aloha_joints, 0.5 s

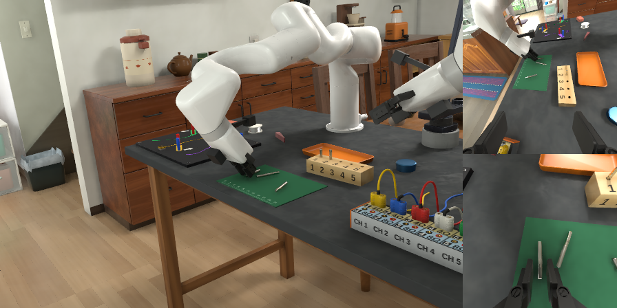R joints 40 73 -55 53 46 109 166, 578 -168 32, -57 -11 -82, -19 98 0, 20. L joints 14 -24 -4 160 83 42 -137, 412 159 191, 34 -75 -57, -94 -26 -22, 89. Camera 1207 841 454, -48 -82 -31, -85 53 -8
[0.238, -0.426, -0.073, 2.793, 1.442, 0.726, -2.394, 1.00, 0.694, 1.282, -0.968, 0.924, 0.809, 1.903, 2.890, 0.22]

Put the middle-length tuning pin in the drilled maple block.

[0.238, -0.426, -0.073, 2.793, 1.442, 0.726, -2.394, 1.00, 0.693, 1.282, -0.968, 0.924, 0.809, 1.903, 2.890, 0.00]
